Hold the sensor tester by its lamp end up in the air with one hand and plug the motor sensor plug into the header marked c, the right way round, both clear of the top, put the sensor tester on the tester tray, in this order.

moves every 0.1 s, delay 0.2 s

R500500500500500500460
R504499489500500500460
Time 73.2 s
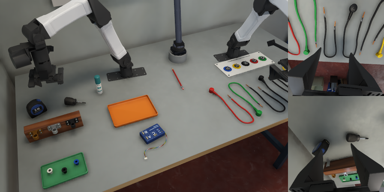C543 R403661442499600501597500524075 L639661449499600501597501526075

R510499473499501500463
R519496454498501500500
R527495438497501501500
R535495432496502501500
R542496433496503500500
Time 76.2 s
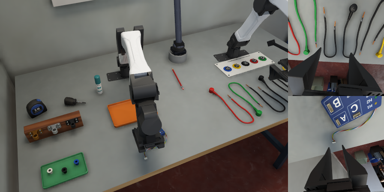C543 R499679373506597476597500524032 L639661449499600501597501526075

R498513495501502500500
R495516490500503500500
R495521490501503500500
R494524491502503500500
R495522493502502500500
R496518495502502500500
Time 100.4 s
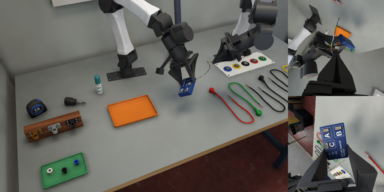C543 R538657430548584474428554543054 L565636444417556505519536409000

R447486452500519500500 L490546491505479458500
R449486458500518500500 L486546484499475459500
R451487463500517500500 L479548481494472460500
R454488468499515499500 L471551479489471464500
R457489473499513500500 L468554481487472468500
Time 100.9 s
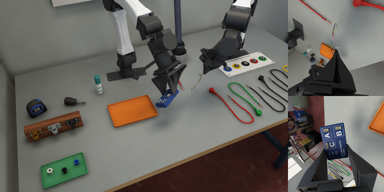C543 R516653410538583460446555563054 L557653446452588502550529418000

R460490477499511500500 L481559488490476472500
R465491480500510500500 L497561495495481476500
R469491482499508499500 L515556498501486481500
R474492485499507499500 L527549503505491484500
R479493487499505499500 L533535504507495489500
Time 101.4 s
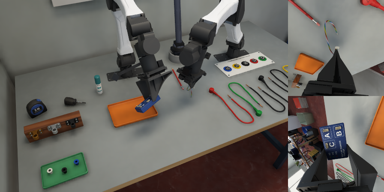C543 R500651402530584454458555572054 L548671445483598488571504430000

R485493489499504500500 L533521504
R491493491 L529515503504498496500
L524512502503499498500
L516508499
L509505496
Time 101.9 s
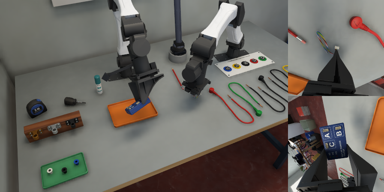C543 R494650400527584452462555575054 L559682448494600497575502434000

L504501495
L501497495496501503522
hold
L501496495497501502500
hold
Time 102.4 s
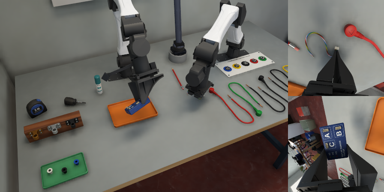C543 R494650400527584453462554575054 L561685448495600498575503434022

hold
hold
hold
L500489496497500502500
L499484496496499503500
L501482495496491503500
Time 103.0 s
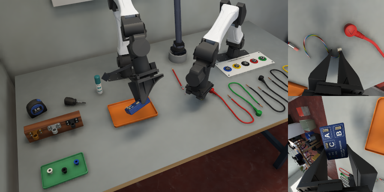C543 R494650400527584453462554575054 L561685448495600498575503434022

L503482494496484503500
L504484494497483503500
hold
hold
hold
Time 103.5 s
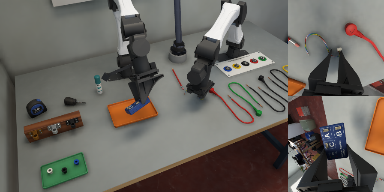C543 R494650400527584453462554575054 L562683447493600496580503441022

hold
L501486499497498502500
L502480500496499503500
L503474501494499504500
L503470501494499504508
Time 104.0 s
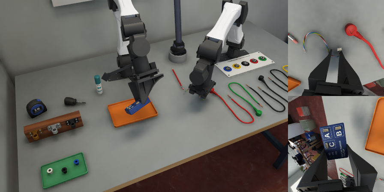C543 R494650400527584453462554575054 L562683447493600495583503444022

L502474500494499504500
hold
hold
hold
hold
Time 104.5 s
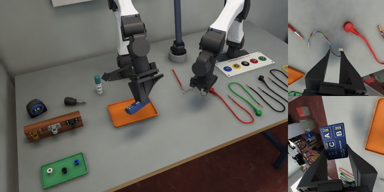C543 R494650400527584453462554575054 L563675447490599490583503444030

hold
L500509496501499499500
L499521494503499498500
L499529494505499497500
L499533495506499496500
L501529497506499496500
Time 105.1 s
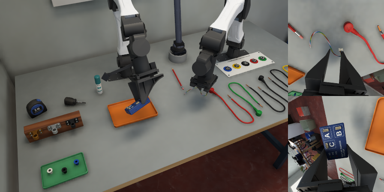C543 R494650400527584453462554575054 L562678447491599492583503444030

L501520497
L500513496502499499500
L500510496502499499500
L501510497
L501510497
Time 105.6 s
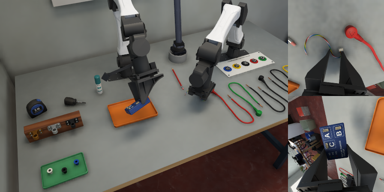C543 R494650400527584453462554575054 L563685448495600497583503444030

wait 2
L502516500502500498500
L503521503503500497507
L504522503
L503522504504500498507
hold
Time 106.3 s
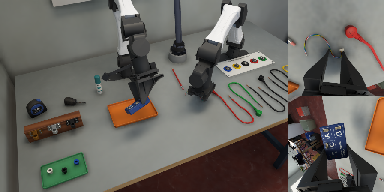C543 R494650400527584453462554575054 L563685448495600498583503444037

L503521504504500498500
hold
hold
L502521504504500498507
hold
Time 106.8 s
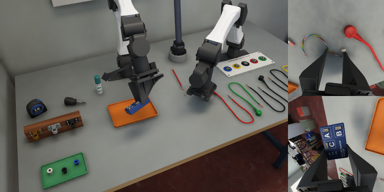C543 R494650400527584453462554575054 L563685447496600498583502444044

hold
hold
L502521504504500498508
hold
hold
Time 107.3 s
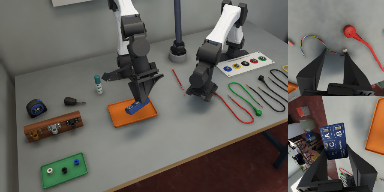C543 R494650400527584453462554575054 L563685447496600498583502444051

hold
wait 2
L502498500498496501500
L503479497494490503500
L505477499493480503500
L507480502494471503462
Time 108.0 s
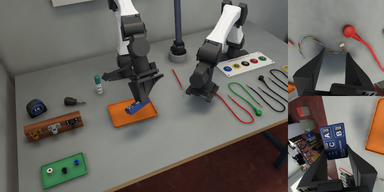C543 R494650400527584453462554575054 L563685447496600497583502445058

L509486502495464502500
L510493501496460502500
L510499501497461501500
L507500500497466501500
L504497498497475501500
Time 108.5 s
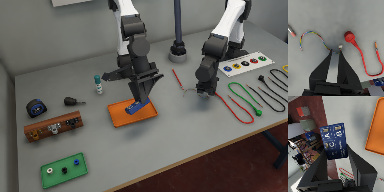C543 R494650400527584452462554575054 L566681449496600493596502472020

hold
L500493494
hold
L500492495
L494486492494498503500
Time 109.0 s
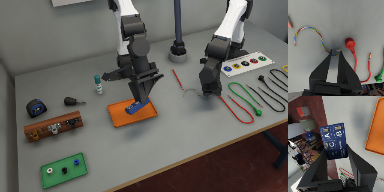C543 R494650400527584452462554575054 L567683450498600493600502494020

L488481489492499504500
L487480488492500504500
L488482488
L491493491495500502500
L494505496499500500500
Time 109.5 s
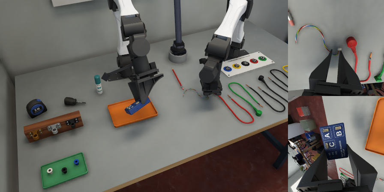C543 R494650400527584452462555575054 L566682449497600491600503495020

L496510498501499498500
L497512499
L497513499502499498500
L498512500
hold
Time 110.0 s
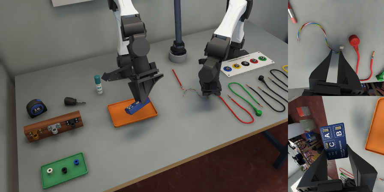C543 R494650400527584452462555575054 L565683449497600491600503495020

L497507499
hold
hold
hold
hold
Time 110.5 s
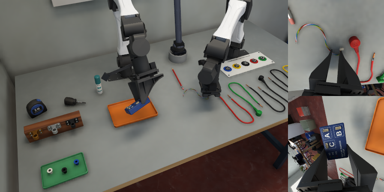C543 R494650400527584452462555575054 L565684449497600491600502495020

hold
L498508499501500498500
L498509499
L499511500
L499510500501500498500
hold
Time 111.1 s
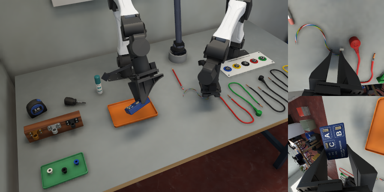C543 R494650400527584452462555575054 L565685449498600492600502495020

hold
L496492497497500501500
L496479495494500503500
L503480495495498503500
L510484496496496502500
L512487496
L511494499499496500500
L508502500501497499500
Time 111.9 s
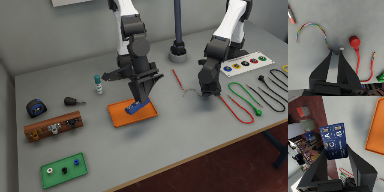C543 R494650400527584452462555575054 L565682448497599490600503496020

L505506502502498499500
L504509503503499498500
L505512504
L505515504504499497500
L506517505505499497500
L506520505
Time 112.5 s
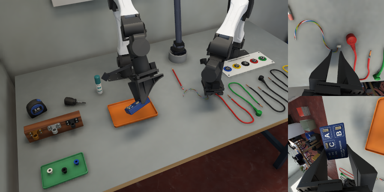C543 R494650400527584452462555575054 L567682448497599490600503498020

L507520505505499497500
hold
hold
L505511501503499498500
L504510501
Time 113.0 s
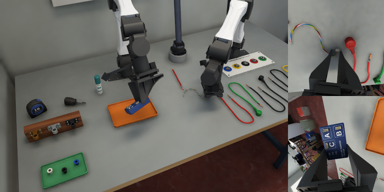C543 R494650400527584452462555575054 L568685449498600493600501498020

hold
L503507501502499499500
L500494497498500505500
L497482495495501512500
L496479493494502520500
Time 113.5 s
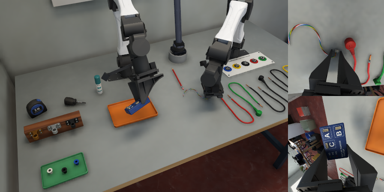C543 R494650400527584452462555575054 L568686449499600494600501498020

L496479493494504527496
L495482492493505529500
L494487492494506527500
L492492495495506521500
hold
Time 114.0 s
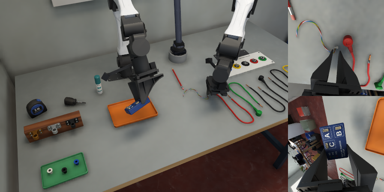C543 R494650400527584452462555575054 L570682448479597491598521498016

hold
hold
hold
hold
hold
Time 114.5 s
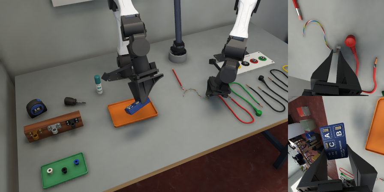C543 R494650400527584452462555575054 L568682447466594490594533494016

hold
L500501501500501501500
L501509503502501500500
L501513503503501500500
L502515504504501500500
L502517504505501499500
L502518505
L502517505505501499500
L502515504
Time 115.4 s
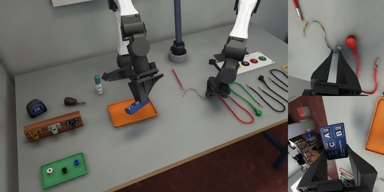C543 R494650400527584452462555575054 L568684448467594492594533494016

L502514504
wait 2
L501499499499500501500
L500488497496500502500
L501488500497500501500
L502491504498500501500
L502493505
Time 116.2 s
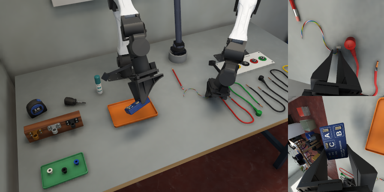C543 R494650400527584452462555575054 L568684448467594493594533495016

hold
L502500504500500500500
L502503502501500500500
L502505502502500499500
L502508503
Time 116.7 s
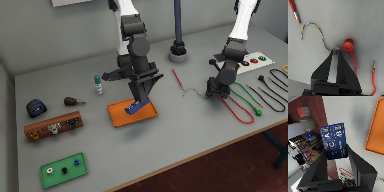C543 R494650400527584452462555575054 L568684449467594493594533495016

L502511504503500499500
L502513504504500498500
hold
L502513504
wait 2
L500510503502500499497
L498508502502500500500
L497507502501500500497
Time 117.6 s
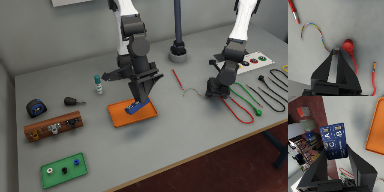C543 R494650400527584452462555575054 L568685450467594494595532495013

hold
L498507502501500500497
hold
L499507503502500500497
hold
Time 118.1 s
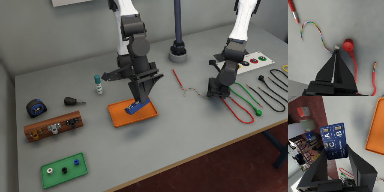C543 R494650400527584452462555575054 L568685450467594493594532494005

hold
hold
hold
L500506503502500499510
L501505502501499499517
